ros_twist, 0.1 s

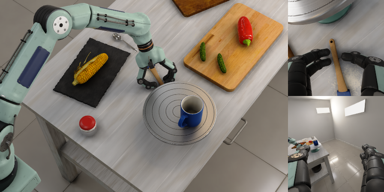R 466 -72 1231, 49 86 -12, 84 -51 -21, 152, tips 0 -92 177, 15 90 178, -15 90 178. L 256 846 869, 45 -9 -89, -58 -78 -22, 28, tips 0 26 157, 15 -25 160, -15 -24 160. Camera 917 -8 2462, -36 41 -84, 78 62 -3

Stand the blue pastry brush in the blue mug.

right_twist: {linear: {x: 0.000, y: 0.000, z: 0.000}, angular: {x: 0.00, y: 0.00, z: 0.00}}
right_gripper: {position: 0.152}
right_thumb: {thumb_x: 0.000, thumb_y: 0.000, thumb_z: 0.000}
right_index: {index_x: 0.000, index_y: 0.000, index_z: 0.000}
right_middle: {middle_x: 0.000, middle_y: 0.000, middle_z: 0.000}
left_twist: {linear: {x: 0.004, y: -0.001, z: 0.000}, angular: {x: 0.00, y: 0.00, z: 0.00}}
left_gripper: {position: 0.020}
left_thumb: {thumb_x: 0.000, thumb_y: 0.000, thumb_z: 0.000}
left_index: {index_x: 0.000, index_y: 0.021, index_z: -0.007}
left_middle: {middle_x: 0.000, middle_y: 0.027, middle_z: -0.004}
